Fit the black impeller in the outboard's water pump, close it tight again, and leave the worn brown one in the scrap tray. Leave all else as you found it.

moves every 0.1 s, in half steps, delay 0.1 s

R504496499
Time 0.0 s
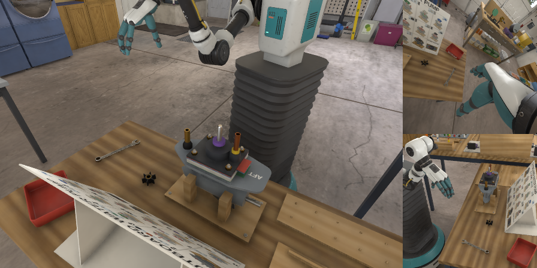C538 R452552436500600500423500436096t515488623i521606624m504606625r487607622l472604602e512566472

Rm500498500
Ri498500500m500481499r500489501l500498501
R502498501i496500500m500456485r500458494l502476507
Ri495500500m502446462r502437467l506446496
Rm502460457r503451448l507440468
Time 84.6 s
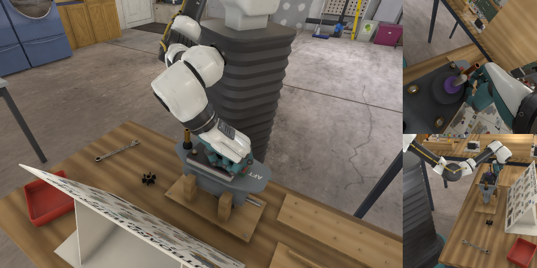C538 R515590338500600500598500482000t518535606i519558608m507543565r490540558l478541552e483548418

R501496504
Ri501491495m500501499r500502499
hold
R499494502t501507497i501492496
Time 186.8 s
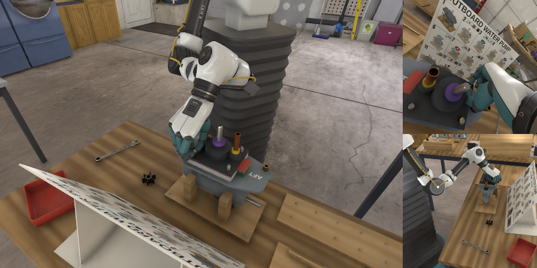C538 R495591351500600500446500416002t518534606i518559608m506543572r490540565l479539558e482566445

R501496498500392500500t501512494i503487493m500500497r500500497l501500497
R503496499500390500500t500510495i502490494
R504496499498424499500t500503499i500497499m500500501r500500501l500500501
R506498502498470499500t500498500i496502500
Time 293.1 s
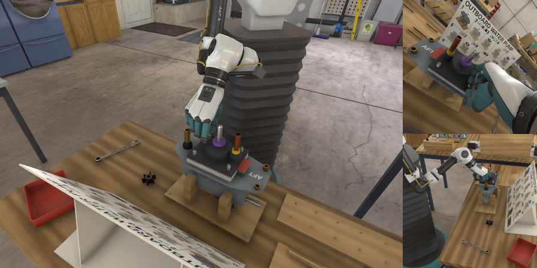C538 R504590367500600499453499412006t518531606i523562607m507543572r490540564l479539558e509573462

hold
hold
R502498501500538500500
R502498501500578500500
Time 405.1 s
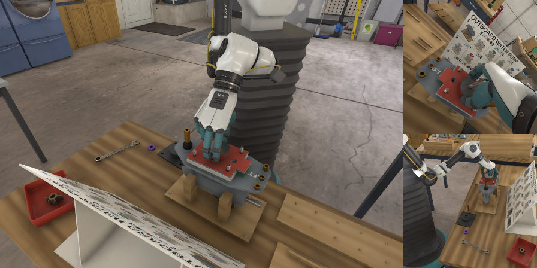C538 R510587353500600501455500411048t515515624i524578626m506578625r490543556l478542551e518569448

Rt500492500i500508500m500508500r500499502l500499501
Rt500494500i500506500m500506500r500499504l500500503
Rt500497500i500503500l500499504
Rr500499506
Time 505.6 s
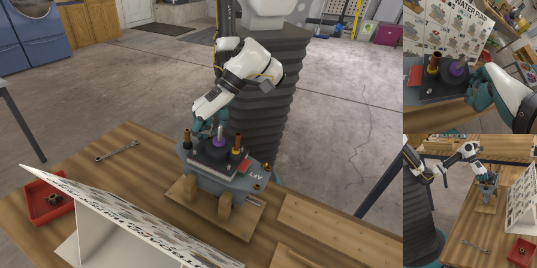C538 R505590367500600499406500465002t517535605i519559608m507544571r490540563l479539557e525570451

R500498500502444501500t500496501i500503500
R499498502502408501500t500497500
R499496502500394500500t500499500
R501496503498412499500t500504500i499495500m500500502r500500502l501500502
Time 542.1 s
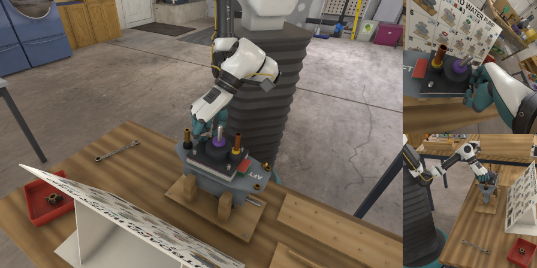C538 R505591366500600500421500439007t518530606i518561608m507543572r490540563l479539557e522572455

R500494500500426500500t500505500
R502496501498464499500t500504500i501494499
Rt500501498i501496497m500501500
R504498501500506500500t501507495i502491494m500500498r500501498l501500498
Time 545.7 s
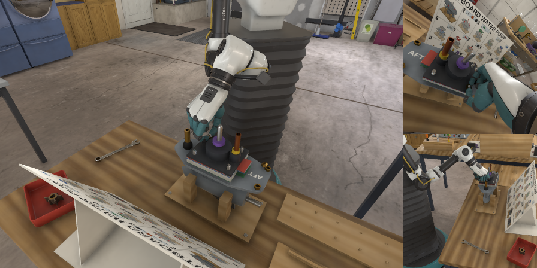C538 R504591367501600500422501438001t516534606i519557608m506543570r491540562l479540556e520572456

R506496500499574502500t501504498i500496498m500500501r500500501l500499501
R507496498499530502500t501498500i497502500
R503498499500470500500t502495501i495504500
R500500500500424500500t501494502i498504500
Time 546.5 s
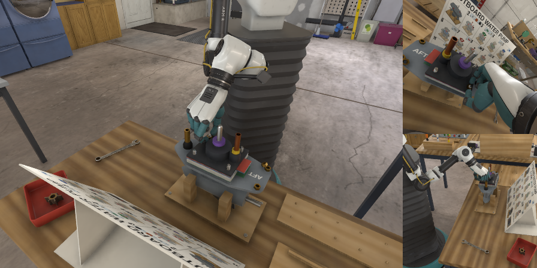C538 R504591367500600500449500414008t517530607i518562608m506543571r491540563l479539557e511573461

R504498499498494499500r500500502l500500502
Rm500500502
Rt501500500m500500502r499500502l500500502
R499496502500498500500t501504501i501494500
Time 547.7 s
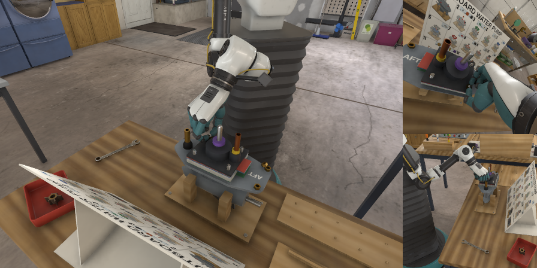C538 R504591367501600500416500445002t517534606i518558607m507543571r490540563l479539557e522572455

R504498501499554502500t500499500i500499500m500500502r500500501l500500502
R502498501500498500500t501497501i500502500m500500502l500500502
R500498500500444500500t501496500i500503499l500499501
R499498502500408500500
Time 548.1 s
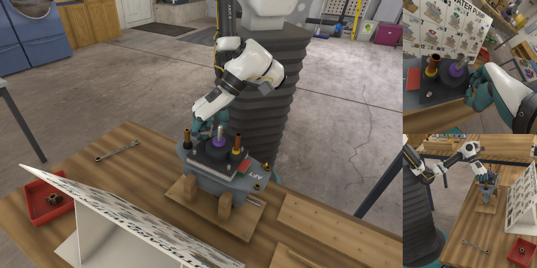C538 R505591366500600500412500453006t517531607i518560608m507543572r490540564l478539558e523571453

R499496502500392500500t500500499
R502494501500410500500t500505500i500496501m500500502r500500502l501500501
R502496501498444499500i500496501
R503496499498478499500i500496500
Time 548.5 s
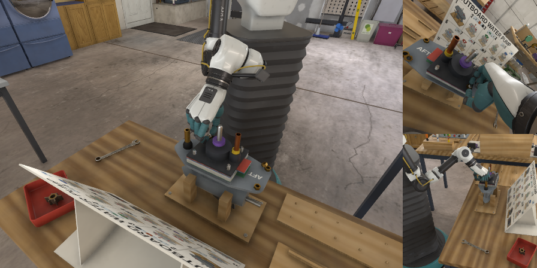C538 R504591366500600500451500413002t517533606i518559608m507543574r490540565l479539559e511573461

R502498501500498500500i500501500
R504498501500524500500t500503498i501494497m500501499r500501499
R503498503500560500500t501509495i502489494m500500497r500500497l500500498
R504498501500592500500t502513492i503485491m500500497r500500497l501500497
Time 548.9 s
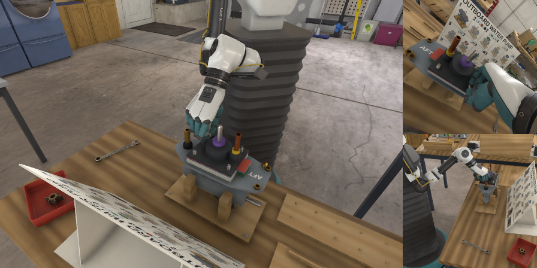C538 R504591367500600500445500416001t517535606i518558608m507544573r490540565l479539559e511573461

R506498502500608500500m500500497r500500497
R506498502499592502500t501507497i502492496m500500499r500501500l501500500
R504498501499554502500t500500501i499500500m500500502r500500502l500500502
R503498499502500501500t500497501i499502500
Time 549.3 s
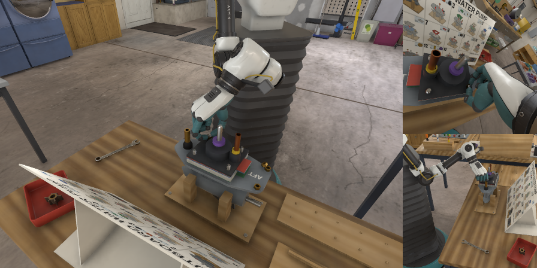C538 R504590367500600499406500465001t517534606i519558608m507543571r490540563l479539557e525570451

R501498498502444501500t500495501i499504500
R500498500500408500500t500496500
R497496501498392499500t500499499i499503499
R499494502498410499500t500505500i500495500m500500502r500500502l500500501
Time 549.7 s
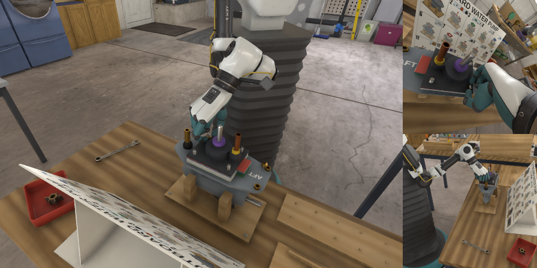C538 R504591366500600500433500426008t517530606i518562608m507543573r490540564l479539558e517573459

R501494503498446499500i500495500
R504496501
Rt501501498i501497498
R504498499500524500500t501506496i502492495m500500497r500501498l500501498
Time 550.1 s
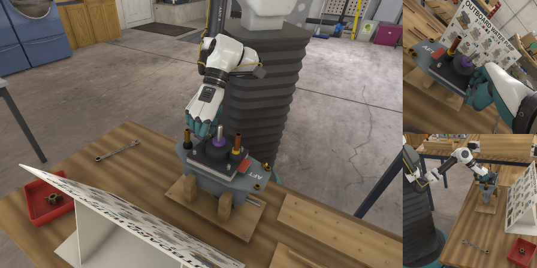C538 R504590366500600500453500412003t517534607i518559608m507543574r490540566l479539559e510573462

R504498501500560500500t502512493i503487492r500500497l501500497
R503498503500594500500t502514493i503486492m500500497r500500497l501500497
R506498502500608500500t502515492i501485491m500500497r500500497l501501497
R506498502501592503500t501508497i500492496m500500499r500500499l500501500
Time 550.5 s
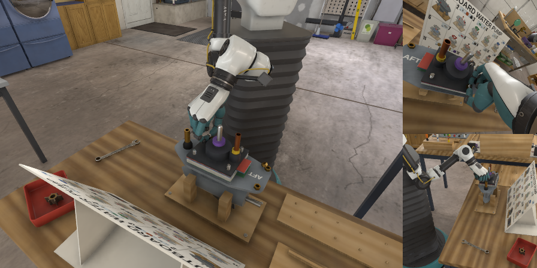C538 R504590367501600499416500446002t517534606i518559608m507543571r490540563l479539556e522572455

R504498501501552503500t500500499i501499500m500500501r500500502l500500502
R502498501500498500500t501497500i501502500m500500502r500500502l500500502
R500500500500444500500t501495501i500504500l500500501
R499500502500408500500t501496501i501503500
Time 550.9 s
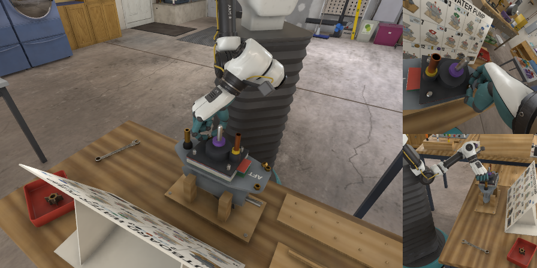C538 R505591367500600500412500453006t517531606i520561608m507543572r490540564l479540558e523571453

R497496501499392502500t501500500i501503500
R500494500500410500500t501505500i499495500m499500503r500500502l500499502
R502494501498446499500i498495500
Rt500504500i499495500m500500502
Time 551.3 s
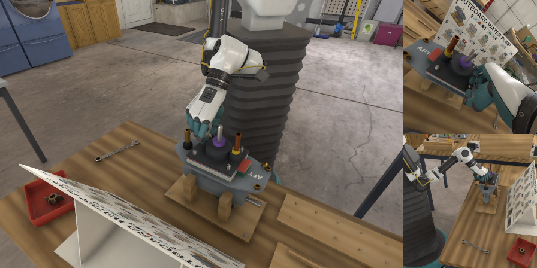C538 R504591366500600500451500413003t518533607i519559608m506543574r490540566l479539559e511573461

Rt500499499i500499499
R504498501500522500500t500504497i501494496m500500498r500500499l500501499
R502498501500560500500t501510494i502489493m500500497r500500497l501500497
R503498503500594500500t502513493i503486491m500500497l501500497
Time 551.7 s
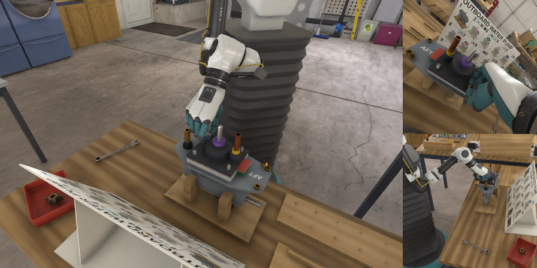C538 R504591366500600500440500420002t517534605i518558608m506543573r490540565l479539558e514573460

R505498504502610501500m500500497r500500497l501501497
R506498502501590503500t501507497i502493496m500500499r500500499l500501500
R504498501499552502500t499500500i500499500m500500502r500500502l500500502
R502498501500498500500t500497501i500502500m500500502r500500502
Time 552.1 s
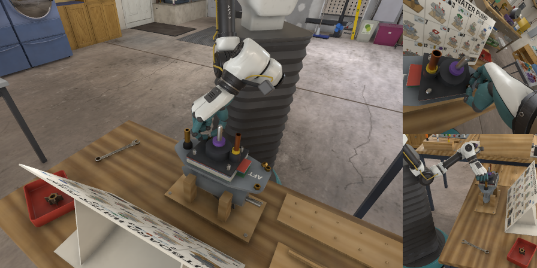C538 R505590367500600500406500465001t517534605i519558608m506543571r491540563l479540557e525570451

R500498500500444500500t500495501i499504500
R500498500500408500500
R498496499500394500500t500500499i499503500
R500494500500412500500t500501500m500500501r500500501l500500501
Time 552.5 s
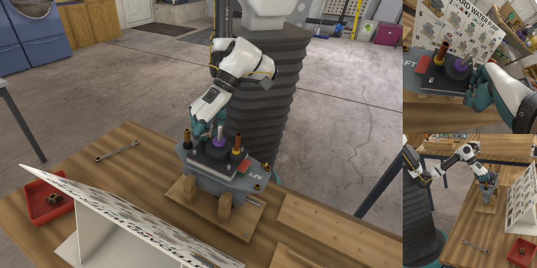C538 R504591366500600500433500426008t517530606i518562608m506543572r491540564l479539558e517573459

R502494501498448499500m500500502
R504496501498482499500
Rt500499500r500500501l500500501
hold
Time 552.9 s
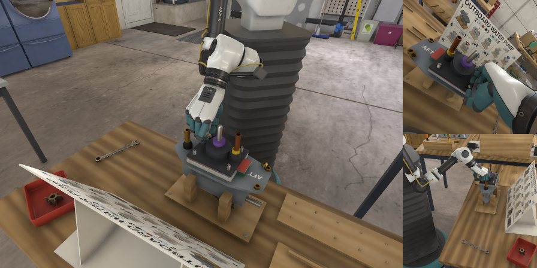C538 R504591366500600500451500413008t517531606i518563608m506543574r491540565l479539559e511574462

hold
hold
R499498502500498500500t500505500i500495500
R500498500500496500500
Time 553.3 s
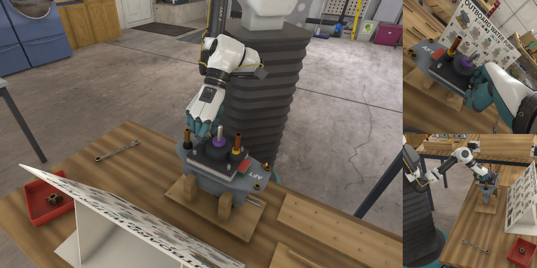C538 R504591366500600500451500413007t517531606i518562608m506543574r491540566l479539560e510573462

R502496501i501495500
R502496501500508500500t500498500i500499500
R504498501500542500500t501504497i501495496m500500499r500500499l500500499
R504498501500578500500t501510494i502489493m500500497r500500497l500500497
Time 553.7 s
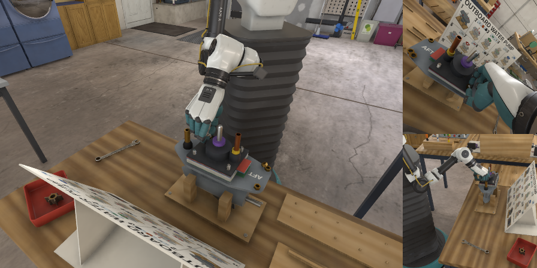C538 R504591367500600500445500417003t517533606i518559608m506543574r491540566l479539559e512573461

R506498502499602502500t502514492i503487492l501500497
R506496502499604502500t502510495i502490495l501500499
R506496502499574502500t501503498i500497498m500500501r500500501l500500501
R504496501500530500500t501498500i500501500m500500502r500500502
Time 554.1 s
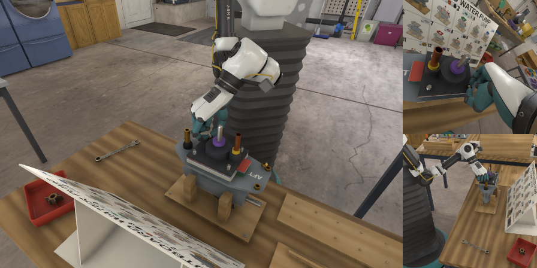C538 R505591367500600500407500463002t516534606i518559607m507543571r491540564l479539557e525571452

R500498500500468500500t501496500i500503500l500500502
R500498500502422501500l500500501
R497498501500396500500t500499500
R500494500500398500500t500504501i500496501m500500501r499500501l500500501
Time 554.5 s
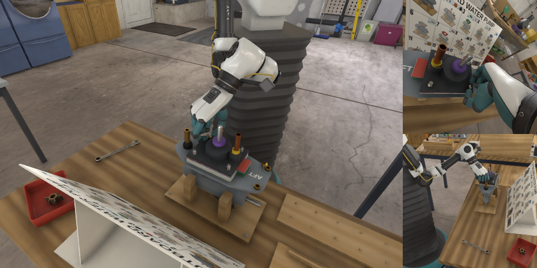C538 R504591366500600500427500432007t517530606i518561607m507543573r491540565l479539559e519573457

R500494500498428499500
R502496501498462499500t500504500i500495500
R504498501498490499500t500499500i500499499
R504498501500508500500t501504497i501494496m500500499r500500499l500500499
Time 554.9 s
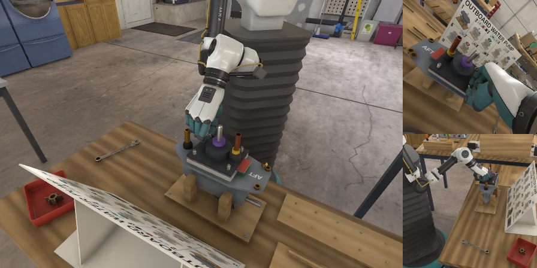C538 R504591366500600500453500412002t517534606i518558609m507543574r490540566l478539560e510573462

R504498501500542500500t501510494i502489493m500500497r500500497l501500497
R503498503500578500500t502514493i503485491
R505498504500604500500m500500497r500500497l501501497
R506498502500606500500t501511495i502488494
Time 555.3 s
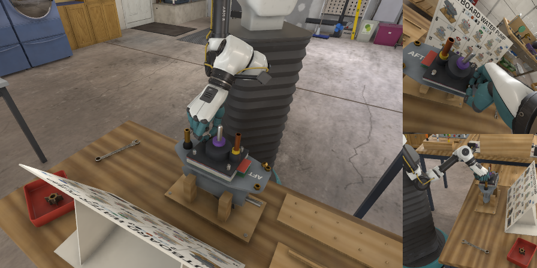C538 R504591367500600500422500438001t517534606i519558608m507543571r490540563l479540557e520573457

R506498502500572500500t500504498i500496498m500500501r500500501l500500501
R504498501501530503500t500499500i500501500
R502498501502470501500t501496500i500503500
R500498500500424500500t501495501i500504499
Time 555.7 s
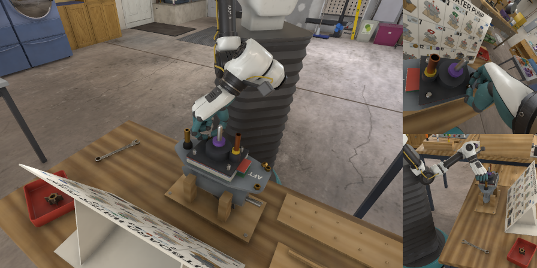C538 R505591367500600500409500459003t517533606i518559608m507543571r490540564l479540557e524571452

R497498501500396500500t500497500
R497496501498396499500t500504501i500495500m500500503r500500502l500499502
R500494500498428499500t500505500i500495500
R502494501498464499500i500495500
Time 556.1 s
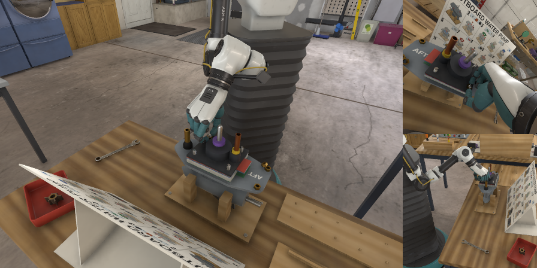C538 R504591367500600500449500414003t517533607i518559609m507543574r490540565l478539559e511573461

Rt500501498i500497498
R504498501500506500500t501507496i502492495m500500498r500501498l501501498
R504498501500542500500t501508496i502491494m500500497r500500497
R503498503500578500500t501510496i502489494m500500497r500500497l501500497
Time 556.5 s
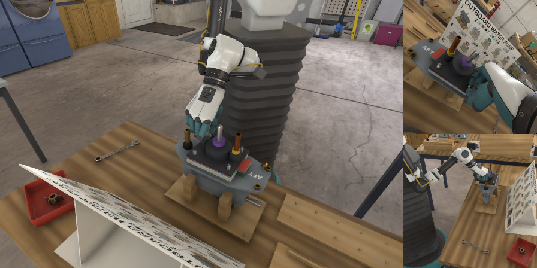C538 R504590367500600500446500416002t517534606i519558608m507543572r490540564l479539558e512573461

R506498502500604500500t502511495m500500497r500500497l500500498
R506498502501604503500t501508496i502491495
R506498502501574503500t501503499i501497499m500500501r500500501l500500501
R504498501499530502500t500499500i500501500
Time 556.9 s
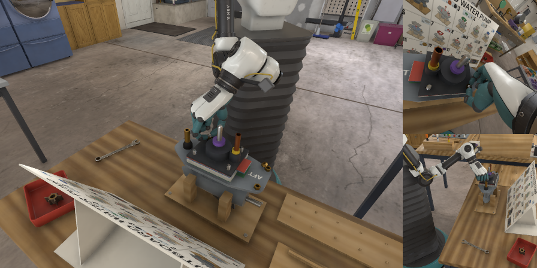C538 R504590367500600500407500462002t517534606i518559608m507543570r490540562l479539556e525571451

R503500499500470500500t500496501i499503500
R500500500500424500500t500495501i499504499
R497498501500398500500t500497500
R497494501498398499500t501505500i501495500m499500503r500500503l500500502
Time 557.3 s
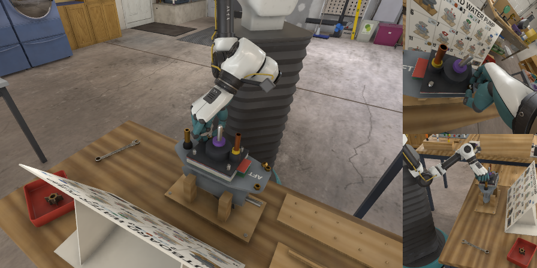C538 R505591367500600500427500432008t517530607i518562608m507543572r490540563l479539557e519573458

R500494500498428499500t501505499i501495500
R502496501498462499500i501495500
R504498499500490500500t500499499i500499499
R504498499500508500500t501504497i501494496m500501498r500501499l501500499
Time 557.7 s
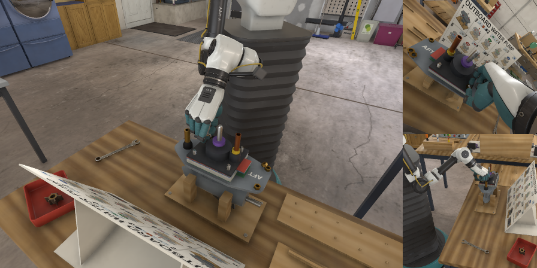C538 R504591366500600500453500412003t518533606i519559608m506543574r490540566l478539559e510573462

R504498501500542500500t501510495i502489493m500500497r500500497l501500497
R503498503500578500500t502514493i503486492m500500497
R505496504500602500500m500500497r500500497l501500497
R506496502500606500500t501511495i502489494
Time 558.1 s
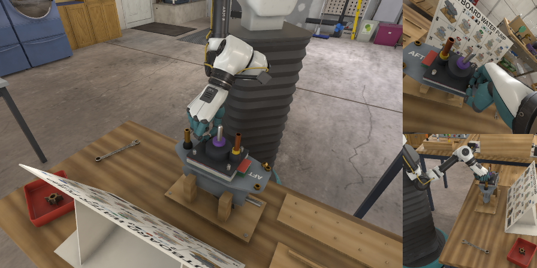C538 R504591367500600500422500437002t518534606i518558607m506543571r490540563l479539556e520573457

R504498501499574502500t500504498i501496498m500500501r500500501l500500501
R504498501499530502500t500499500i500501500
R502498501500470500500t501496501i500503500
R500498500502424501500t501495501i500503499
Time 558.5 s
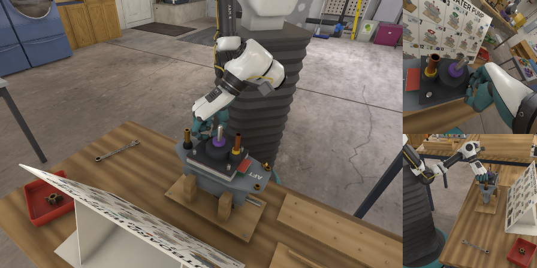C538 R505591367500600500409500459004t517533606i518559608m506543571r490540564l479539557e524571452

R497496501500398500500t500498500
R499496502500398500500i500502500
R502494501498430499500i500502501m500500502r500500501l500500501
R502496501i499502501r500500502l500500502
